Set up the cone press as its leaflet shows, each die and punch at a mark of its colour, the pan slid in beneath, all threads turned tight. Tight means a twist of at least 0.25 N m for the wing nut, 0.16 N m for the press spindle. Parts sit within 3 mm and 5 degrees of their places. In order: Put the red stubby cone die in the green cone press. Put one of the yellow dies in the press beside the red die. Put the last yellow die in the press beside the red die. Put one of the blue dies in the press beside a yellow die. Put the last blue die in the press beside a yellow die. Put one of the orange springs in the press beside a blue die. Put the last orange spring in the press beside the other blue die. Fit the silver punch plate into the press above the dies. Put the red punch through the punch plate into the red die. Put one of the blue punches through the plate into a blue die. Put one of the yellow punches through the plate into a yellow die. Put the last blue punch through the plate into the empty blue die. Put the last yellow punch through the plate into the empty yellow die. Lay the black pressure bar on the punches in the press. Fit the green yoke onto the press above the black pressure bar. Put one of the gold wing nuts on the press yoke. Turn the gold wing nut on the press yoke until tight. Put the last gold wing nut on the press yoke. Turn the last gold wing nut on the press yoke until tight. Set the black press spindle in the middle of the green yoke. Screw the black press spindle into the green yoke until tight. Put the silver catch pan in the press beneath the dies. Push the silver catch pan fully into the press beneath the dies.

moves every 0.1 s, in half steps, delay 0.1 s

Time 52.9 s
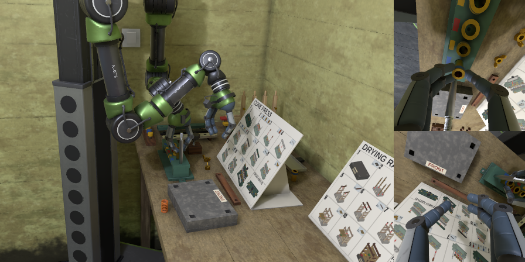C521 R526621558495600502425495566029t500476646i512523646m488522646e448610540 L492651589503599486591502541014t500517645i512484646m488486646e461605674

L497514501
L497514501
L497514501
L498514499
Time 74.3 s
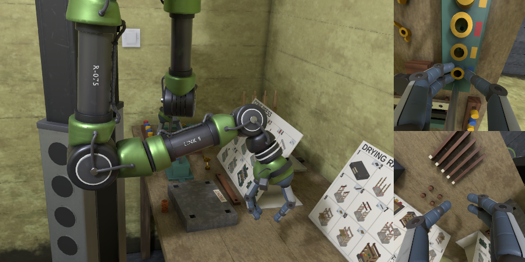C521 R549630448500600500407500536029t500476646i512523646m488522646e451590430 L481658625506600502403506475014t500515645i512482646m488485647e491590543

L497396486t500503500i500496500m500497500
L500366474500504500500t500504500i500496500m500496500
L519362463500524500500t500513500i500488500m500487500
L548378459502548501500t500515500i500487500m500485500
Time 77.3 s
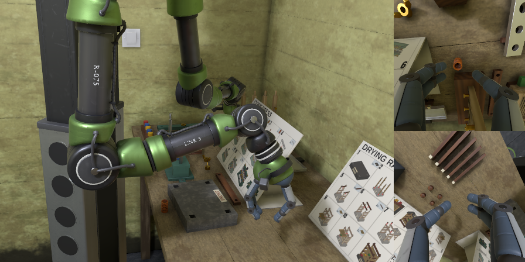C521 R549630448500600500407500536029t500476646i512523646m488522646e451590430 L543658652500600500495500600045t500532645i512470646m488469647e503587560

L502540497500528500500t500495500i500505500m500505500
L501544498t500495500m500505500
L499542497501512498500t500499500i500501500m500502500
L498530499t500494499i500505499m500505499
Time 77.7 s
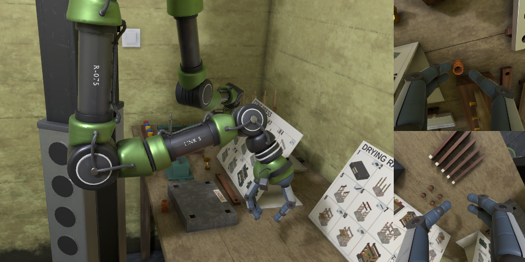C521 R549630448500600500407500536029t500476646i512523646m488522646e451590430 L544664652499600500509500600033t500526645i512476646m488475647e503587560

Lt500497500i500502500m500503500
Lt500492498i500506499m500507499
Lt500501500i500498500m500500501
Lm500499500
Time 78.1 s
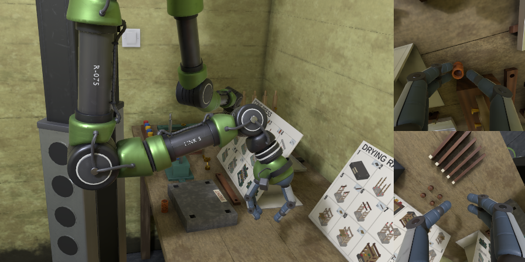C521 R549630448500600500407500536029t500476646i512523646m488522646e451590430 L544667652500600500510500599024t500521644i512480646m488479646e503587561

Lt500504501i500497501
Lt500497501i500503501m500505500
Lt500497501m500505500
Lt500496500i500505500m500505500
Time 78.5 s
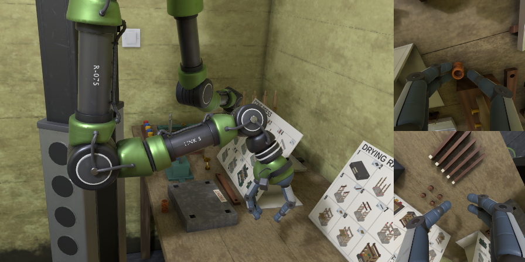C521 R549630448500600500407500536029t500476646i512523646m488522646e451590430 L544667652500600500510500599026t500522645i512479647m488480647e503587561

Lt500495500i500506500m500505500
Lt500495500i500505500m500505500
Lt500495500i500505500m500505500
Lt500499500i500501500m500501500
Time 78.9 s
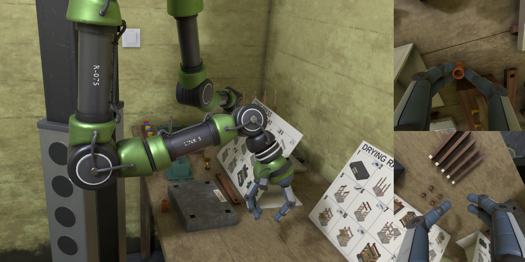C521 R549630448500600500407500536029t500476646i512523646m488522646e451590430 L544667652500600500510500599016t500518646i512484647m488484647e503587561

Lt500494497i500505498m500505498
Lt500488495i500510496m500509496
Lt500484493i500513495m500513495
Lm500512495
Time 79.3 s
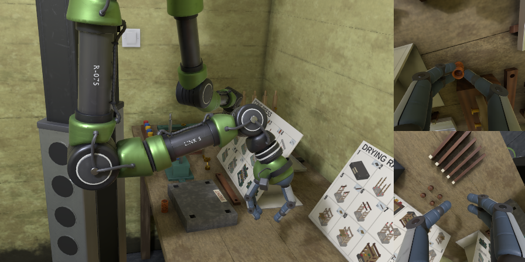C521 R549630448500600500407500536029t500476646i512523646m488522646e451590430 L544667652500600500510500599013t500516645i512485647m488486646e503587561

Li500513495m500512495
hold
hold
L497470498
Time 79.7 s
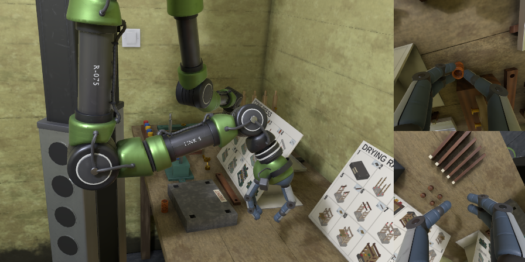C521 R549630448500600500407500536029t500476646i512523646m488522646e451590430 L544667652500600500510500599012t500515644i512485647m488486646e503587561

L498440499
L498404496
L500382493
L500364486497500501500
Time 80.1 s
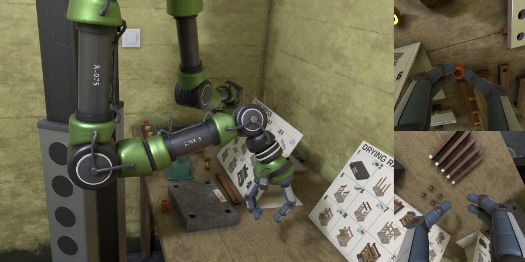C521 R549630448500600500407500536029t500476646i512523646m488522646e451590430 L544656652500600501510499599012t500515644i512485647m488486646e502588558

L501356477496502502500
L503350462494504506500
L508346443490506508500
L511352417488508511500
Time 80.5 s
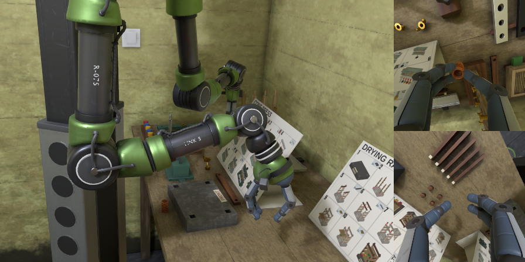C521 R549630448500600500407500536029t500476646i512523646m488522646e451590430 L544636648499600499511501599012t500515644i512485647m488486646e501588556

L515366393484512514500
L518390369480514516500
L520412351478516519500
L520438337480520520500
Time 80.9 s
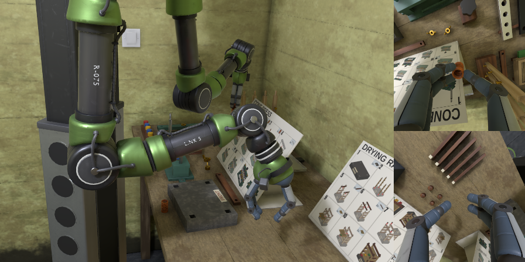C521 R549630448500600499407500536029t500476646i512523646m488522646e451590430 L547615629490599491518511598012t500515644i512485647m488486646e501589552

L519456327481524521500
L515474322482528520500
L512486320485530519500
L507492321488534518500
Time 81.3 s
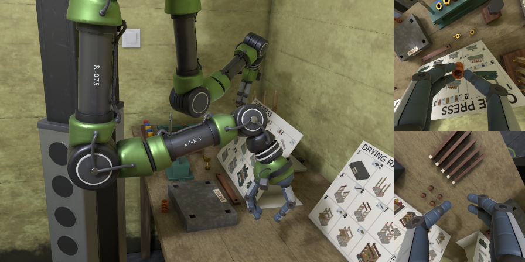C521 R549630448500600499407500536029t500476646i512523646m488522646e451590430 L550609605479597485528520594012t500515644i512485647m488486646e499590547

L500494319491538518500
L493494319492544516500
L487492318496550514500
L480490318497556508500
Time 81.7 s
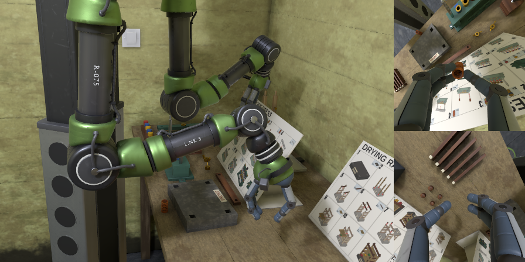C521 R549630448500600500407500536029t500476646i512523646m488522646e451590430 L551608577467594487544527585012t500515644i512485647m488486646e492590539

L477488318500562504500
L474488319499570497500
L474488319498576492500
L474488319496582483500t500487495i500514494
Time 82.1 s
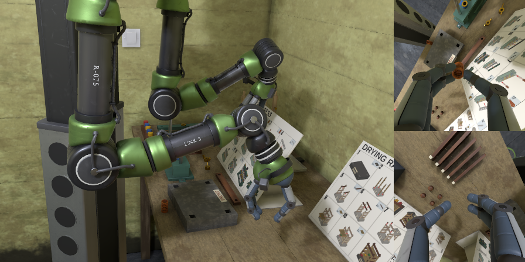C521 R549630447500600500407500536029t500476646i512523646m488522646e451590430 L548607550463593500570527566012t500515644i512485647m488486646e480590539

L476488320491586477500
L478490321485588471500
L481492321479586467500
L484500323474582466500
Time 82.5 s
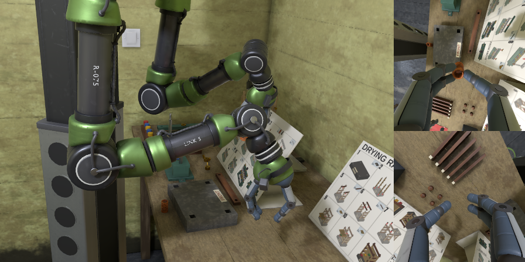C521 R549630447500600500407500536029t500476646i512523646m488522646e451590430 L545605522478597512595518527012t500515645i512486646m488486646e474588547

L485510333471576467500
L488532368473560475500
L491548411480540482500
L494546451
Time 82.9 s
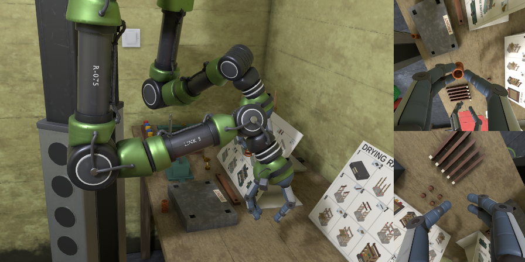C521 R549630447500600500407500536029t500476646i512523646m488522646e451590430 L544607498497600504599503488012t500515645i512486646m488486646e476587556

hold
hold
hold
L498502499497502501500
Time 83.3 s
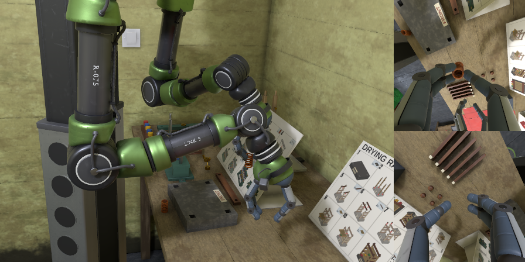C521 R549630447500600500407500536029t500476646i512523646m488522646e451590430 L543612494500600501598500482012t500515645i512486646m488486646e475587559

hold
hold
hold
hold
B497505502
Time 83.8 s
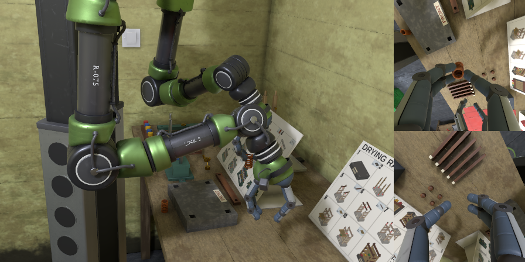C521 R549630447500600500407500536029t500476646i512523646m488522646e451590430 L543612494500600500598500481012t500515645i512486646m488486646e474586559

B492512506
B485522511
B479530516
B473538519
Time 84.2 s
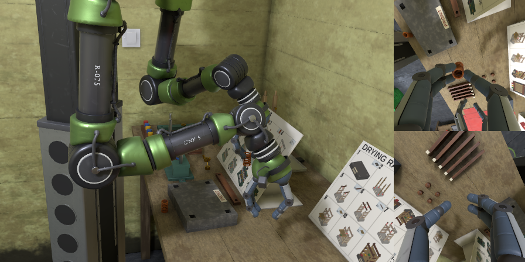C521 R548630453500600500406500534029t500476646i512523646m488522646e450590435 L542612499499600500598501483012t500515645i512486646m488486646e471586565

B469544522
B465550525
B463553528
B461555529
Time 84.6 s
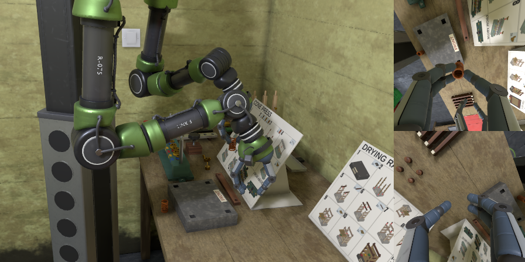C521 R542630481500600500404500528029t500476646i512523646m488522646e446590455 L533612527500600500599500489012t500515645i512486646m488486646e459586587

B460556529
L497498501 B461556528
B463554527
B465550526
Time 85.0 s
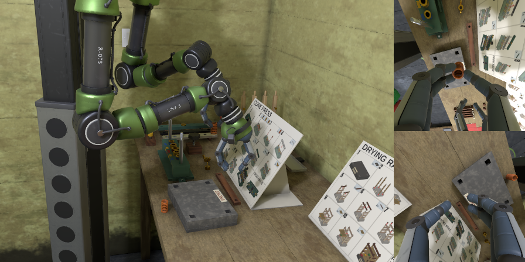C521 R533630516500600500402500520029t500476646i512523646m488522646e439590482 L520612561500600500600500498012t500515645i512486646m488486646e441586614

B468545524
B473538520
B478531516
B484523512
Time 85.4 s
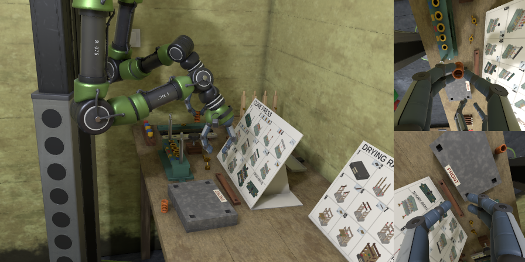C521 R523629544500600499401500513029t500476646i512523646m488522646e432590503 L506612588500600499600500505012t500515645i512486646m488486646e424586635

B490514507
hold
hold
R500502493501500498500 B500500500
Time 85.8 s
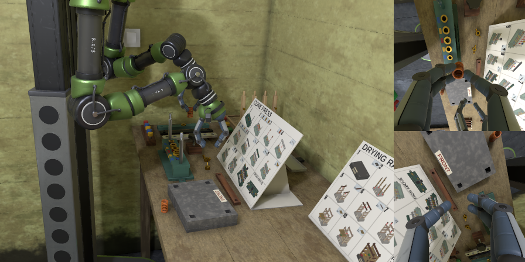C521 R518629553500600499401501510029t500476646i512523646m488522646e429590510 L501612597500600499600500507012t500515645i512486646m488486646e418586642

R479502489506500487500
R450500485513500473500 L496498500
R418500473519500455500 L485494479500500500500
R400500464526500445500 L476492449501500503500
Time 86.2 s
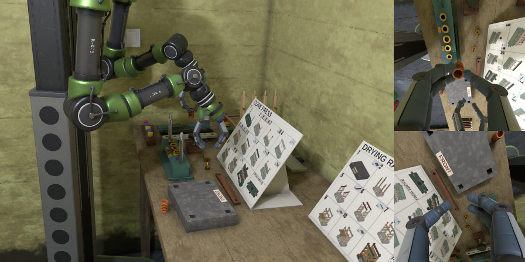C521 R517630551505600502401505511029t500476646i512523646m488522646e424589507 L502612596499600500600501507012t500515645i512486646m488486646e418586641

R404500461525498447500 L467496414501500506500
R419500467524498456500 L463506395500500507500
R449498479517496470500 L471526412
L481542445500500504500
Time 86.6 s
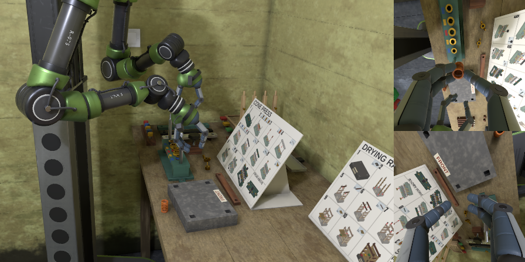C521 R502630546534593515406532514029t500476646i512523646m488523646e400576483 L496612583497600500600502507012t500515645i512486646m488486646e427588640

R490500501 L491540477
hold
hold
hold
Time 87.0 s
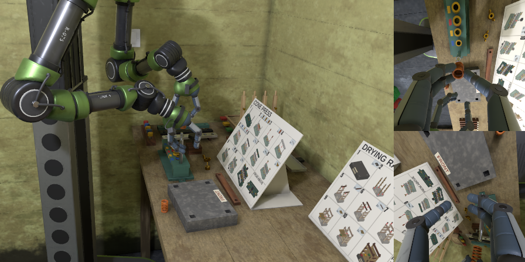C521 R500630545538591518408536514029t500476646i512523646m488523646e399574481 L495617579496600500600504507012t500515645i512486646m488486646e428588640

hold
L498500499
hold
hold
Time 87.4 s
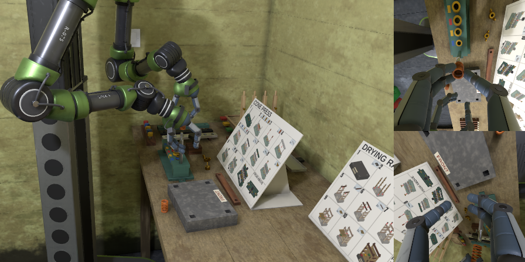C521 R500630545538591518408536513029t500476646i512523646m488523646e399574481 L495618579496600500600504507012t500515645i512486646m488486646e428588641

hold
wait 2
L501500503
hold
hold
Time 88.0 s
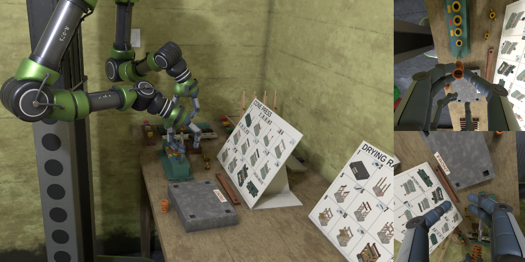C521 R500630545538591518408536513029t500476646i512523646m488523646e399574481 L495618579496600500600504507012t500515645i512486646m488486646e428588641

hold
L499500502
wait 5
L499502502
L498506503498500499500
L495510504497500498500
